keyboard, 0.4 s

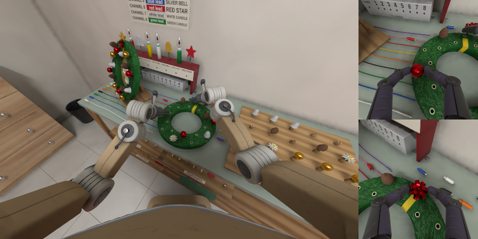R 110 469 540, -12 71 70, 98 0 17, 39, tips 0 -28 146, 0 28 147. L -97 462 444, 15 71 69, 98 0 -21, 23, tips 0 18 145, 0 -21 146. Base. Head 0 50. Camera 541, 0 77 64, 100 0 0

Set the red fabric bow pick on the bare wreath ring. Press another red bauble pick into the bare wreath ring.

R> a2 f1 w1 x3 L> a1 x15
